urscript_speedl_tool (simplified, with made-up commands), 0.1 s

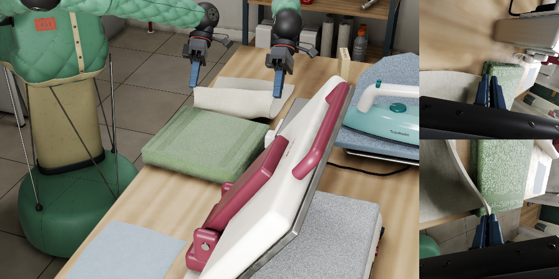R -68 850 1563, -18 72 -67, -3 -69 -73, 3. L 173 852 1501, -17 72 -67, -30 -69 -66, 4. Camera 957, -1 56 83, 100 2 0

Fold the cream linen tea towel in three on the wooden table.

right: speedl(in_tool([-0.006, -0.042, 0.017, 0.00, 0.00, 0.00]), a=5)
right: rq_move(244)
left: speedl(in_tool([-0.003, -0.036, 0.007, 0.00, 0.00, 0.00]), a=5)
left: rq_move(241)
